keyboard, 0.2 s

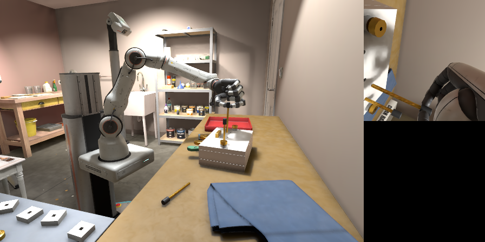R 198 152 867, -33 28 -90, 94 0 -34, 1, tips 24 49 154, 26 79 156, 9 63 90, -14 59 81, -31 59 73. Base. Camera 385, 0 24 97, 100 2 0

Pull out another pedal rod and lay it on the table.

> a15 r13 s16 i6 e1 l4 x1
